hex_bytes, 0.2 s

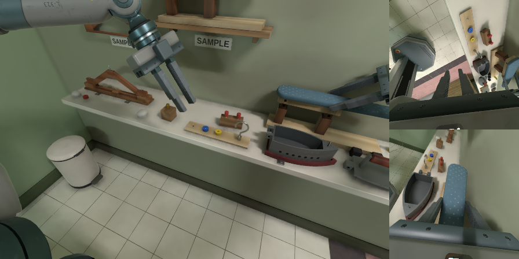R 488 338 550, -57 69 44, 42 -21 88, 71. L -24 267 419, 48 86 -16, 63 -21 75, 28. Base. Camera 1322, 0 65 76, 100 0 0

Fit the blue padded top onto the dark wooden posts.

7A07E3859800800800867800800800800800800C8E800800800
